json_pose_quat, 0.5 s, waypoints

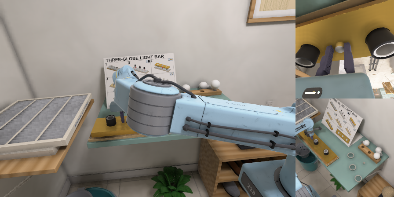R 536 -370 52, 1 0 -100, -100 3 -1, 26. Camera 477 218 432, -4 -90 -43, -100 7 -6
{"arm": {"position": [0.536, -0.370, 0.052], "rotation": [0.006, -0.696, 0.718, -0.004], "gripper": 0.026}}

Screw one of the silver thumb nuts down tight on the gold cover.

{"arm": {"position": [0.531, -0.371, 0.062], "rotation": [0.006, -0.701, 0.714, -0.004], "gripper": 0.029}}
